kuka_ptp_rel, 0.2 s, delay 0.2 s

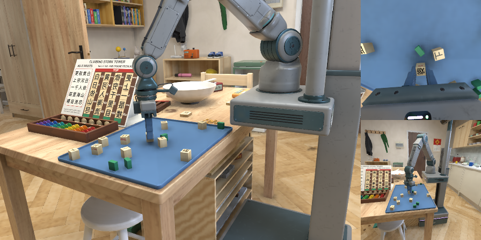R joints -51 44 -2 106 2 30 6, 389 380 36, 1 0 -100, -67 75 -1, 23. Torso joints 497. Base. Camera -159 1058 334, 51 -81 -28, -85 -52 -5

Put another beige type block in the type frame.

PTP_REL {A1 0.61, A2 -3.35, A3 -0.60, A4 2.99, A5 0.91, A6 0.27, A7 1.34}
GRIP(13.1)
